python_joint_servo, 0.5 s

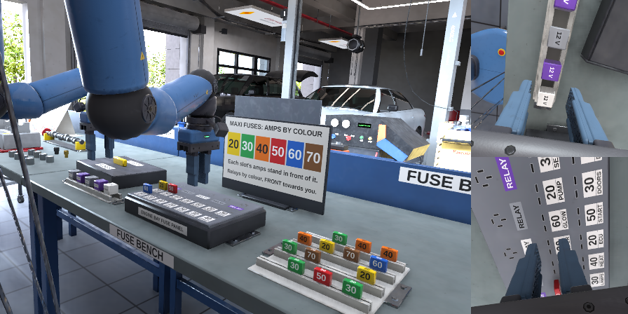R joints -27 8 96 0 -104 -65, 442 -33 968, 1 0 -100, -100 -3 -1, 24. L joints 18 -8 117 0 -109 -106, 365 305 984, 0 0 -100, 100 3 0, 44. Torso joints 840. Base. Camera -115 -655 1176, 73 66 -18, 68 -73 5
right.servo_j([-0.468, 0.139, 1.680, 0.001, -1.813, -1.134])
right.gripper.move(0.024)
left.servo_j([0.306, -0.142, 2.043, 0.000, -1.897, -1.844])
left.gripper.move(0.044)
torso.move(0.840)
base.move(0.000, 0.000, 0.000)

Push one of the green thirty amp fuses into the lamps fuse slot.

right.servo_j([-0.173, 0.031, 1.811, -0.002, -1.837, -1.429])
left.servo_j([0.305, -0.142, 2.043, 0.000, -1.897, -1.843])
